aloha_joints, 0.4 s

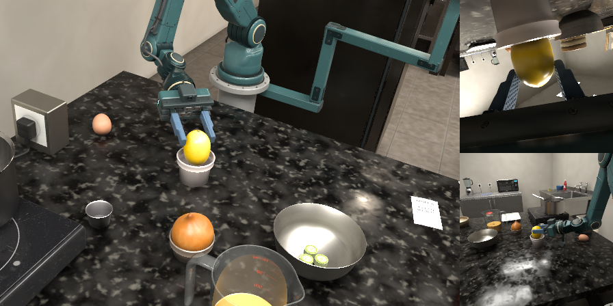R joints 16 40 128 -67 -24 111, 496 109 103, 68 68 -26, -70 71 0, 50. Camera 1305 481 672, -78 -29 -56, -41 90 12
[0.278, 0.696, 2.236, -1.175, -0.419, 1.938, 0.46]

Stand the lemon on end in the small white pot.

[0.279, 0.780, 2.232, -1.207, -0.448, 1.850, 0.65]
